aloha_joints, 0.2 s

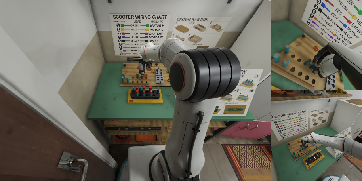R joints -6 14 104 -21 30 11, 698 65 78, 0 0 -100, 100 -6 0, 14, tips 22 48 177, 34 84 178, 9 84 178, -14 57 94, -31 55 85. Torso joints 371. Base. Camera 20 152 635, 66 -4 -75, -5 -100 0
[-0.103, 0.242, 1.813, -0.362, 0.525, 0.199, 0.10, 0.022, 0.048, 0.177, 0.034, 0.084, 0.178, 0.009, 0.084, 0.178, -0.014, 0.057, 0.094, -0.031, 0.055, 0.085, 0.371, 0.000, 0.000, 0.000]

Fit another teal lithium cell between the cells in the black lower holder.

[-0.104, 0.244, 1.817, -0.367, 0.517, 0.208, 0.07, 0.022, 0.051, 0.176, 0.033, 0.081, 0.178, 0.009, 0.082, 0.177, -0.014, 0.057, 0.094, -0.030, 0.056, 0.084, 0.371, 0.000, 0.000, 0.000]
